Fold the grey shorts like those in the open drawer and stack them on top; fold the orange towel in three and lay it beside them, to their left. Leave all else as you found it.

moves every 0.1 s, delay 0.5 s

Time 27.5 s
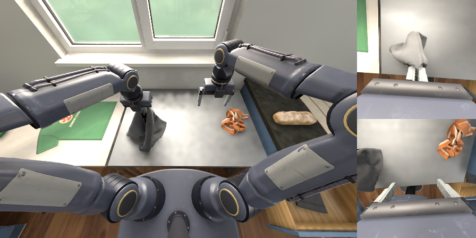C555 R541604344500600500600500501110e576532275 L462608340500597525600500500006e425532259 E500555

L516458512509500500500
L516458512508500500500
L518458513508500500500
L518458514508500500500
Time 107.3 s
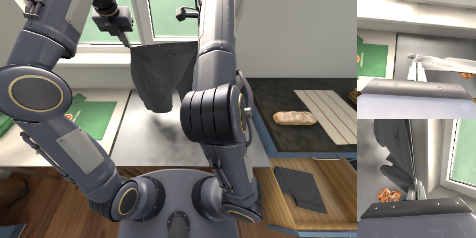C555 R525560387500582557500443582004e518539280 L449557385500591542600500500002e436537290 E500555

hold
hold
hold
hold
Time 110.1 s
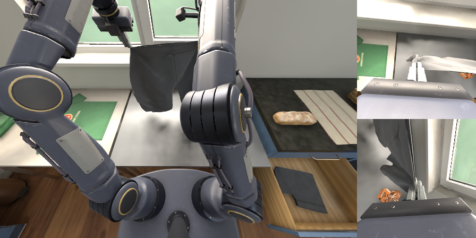C555 R525560387500582557500443582004e518539280 L449557385500591542600500500002e436537290 E500555

hold
hold
hold
hold
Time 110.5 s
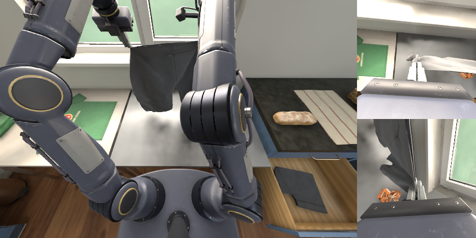C555 R525560387500582557500443582004e518539280 L449557385500591542600500500002e436537290 E500555

hold
hold
hold
hold
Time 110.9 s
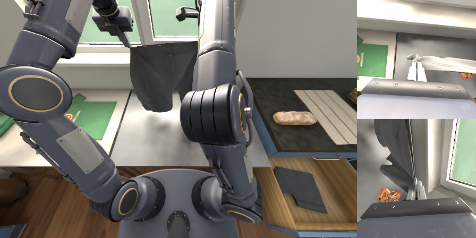C555 R525560387500582557500443582004e518539280 L449557385500591542600500500002e436537290 E500555

hold
hold
hold
hold
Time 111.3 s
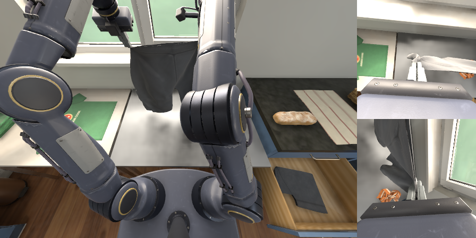C555 R525560387500582557500443582004e518539280 L449557385500591542600500500002e436537290 E500555

R501500522502500500500 L500500522503500500500
R500501545503500500500 L500501546506500500500
R501505554503500501500 L500504556507500501500
R501506547504500501500 L501504549507500501500
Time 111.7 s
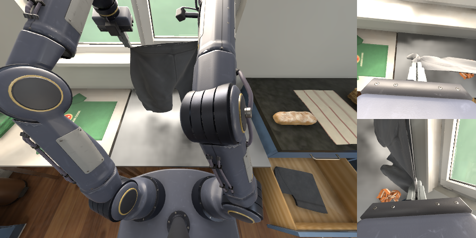C555 R525560387500582557500443582004e518539280 L449557385500591542600500500002e436537290 E500555

R501505534505500501500 L500501535507500500500
R500506527504500501500 L500502528507500500500
R499508525504500501500 L500505526508500501500
R500511524504500501500 L501509525507499501500e508520517
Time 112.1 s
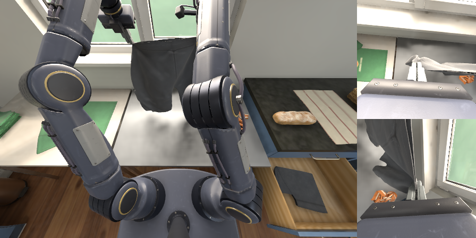C555 R525561400501581559499441581004e519543290 L449558398501588547600499500002e439541299 E500555

R500512520505500501500 L500509521507499500500e497506505
R500513516505500501500 L500511518507500500500
R499514511504500500500 L499510511508500500500
R500515508504500500500 L500511508508500500500
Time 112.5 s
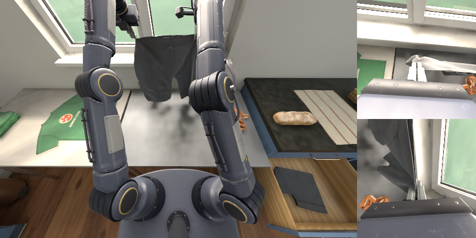C555 R525563413500579562499438579004e523551305 L449559412501584554600499500002e448554316 E500555

R500516505504500500500 L500512505507500500500
R501516502504500500500 L501514503507501500500
R501519495501500500500 L501517495503501500500
R501524487497500500500 L500523486497500500500
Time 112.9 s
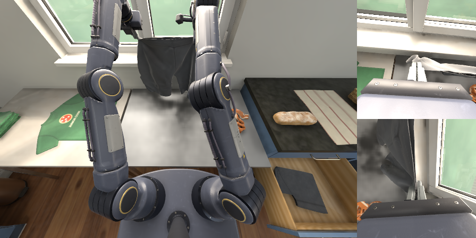C555 R524569422500575566500434575004e524556310 L449564422499579561600500501002e447557317 E500555

R501530478495500500500 L500529477493500500500
R501535470495500500500 L500535469492500500500
R500537463495500500500e487488473 L500537463492500500500
R500535461495500500500e490488474 L500536461492500500500
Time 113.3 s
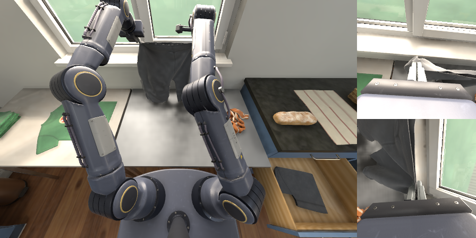C555 R524577425500571570500430571004e519556308 L449570425500571570600500500002e439550310 E500555

R501534463494500500500 L501534463492500500500
R502531467494500500500 L501531467492500500500
R501530467493500500500 L501530467492500500500
R501527466493500500500 L501527467493500500500
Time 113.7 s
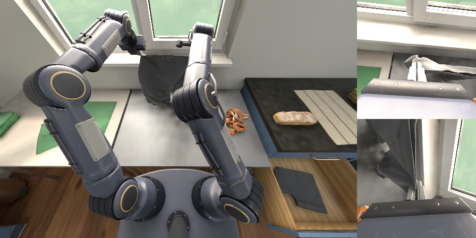C555 R524591415500576565500435576004e513553301 L449584415500578563600500500002e435545302 E500555

R501526465493500500500 L501527466493500500500
R501526465494500500500 L500526465493500500500
R501526465494500500500 L500526465492500500500
R501525466493500500500 L501525466492501500500
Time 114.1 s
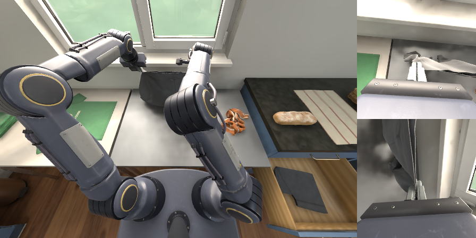C555 R524606401500581559500441581004e510549290 L449599401500584554600500500002e431540294 E500555

R501527466493500500500 L501527466493501501500
R500527467494500500500 L500526466493500501500
R500528467494500500500 L501527465493500500500
R501528468494500500500e500498495 L501528466494500500500
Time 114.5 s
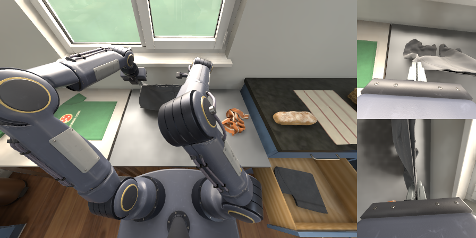C555 R524616388500585552499448585004e507547283 L449609388500589546600500501002e429538288 E500555

R501530469493500500500e501498498 L501529467494500500500
R501530469493500500500 L501529467494500500500
R501531469494500500500 L500530465494500500500
R500531470494500500500 L500529465494500500500
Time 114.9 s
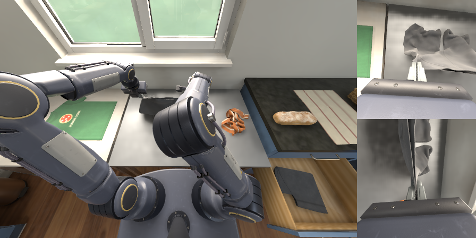C555 R524629373500590543499457590004e506546278 L449622372500594535600500500002e428536283 E500555

R501530470493500500500 L500529466494500500500
R501530470493500500500 L501530467495500500500
R501528470494500501500 L501530467495501500500
R501527471494500501500 L501529466494501500500
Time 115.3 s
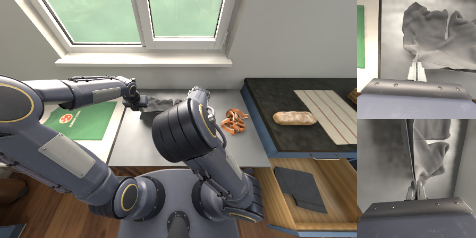C555 R524643360500594534499466594004e506545276 L449635358500596527600500501002e427536281 E500555

R501525472495500500500 L501527468494500500500
R500523473496500500500 L500527469496500501500
R501522473496500500500 L500528469496500501500
R501521473496500500500 L501527469496500500500e504507517
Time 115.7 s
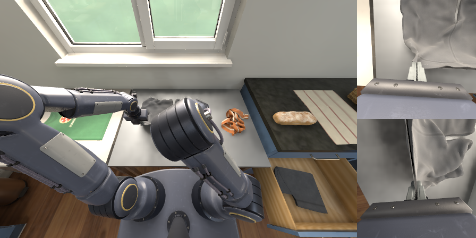C555 R524656347500597526499474597004e505546278 L449649344500598519600500501002e427536281 E500555

R501520474496500500500 L501526470496500500500e506507518
R501519474497500500500 L500527469497500500500
R501519475497500501500 L501527470497500500500
R501518476496500501500e516500522 L501526470496500500500
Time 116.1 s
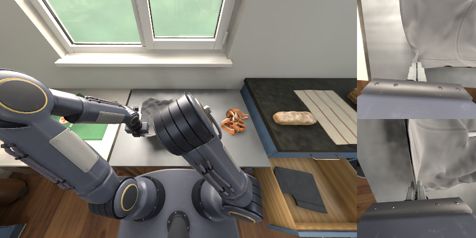C555 R524667336500598519499481598004e506547281 L449661331500599512600500500002e428537286 E500555

R501517476496500500500e518501524 L501526470496500500500
R500515477497500500500e516503522 L501525471496501500500
R501511482e510503516 L500517479497501501500
L499506492
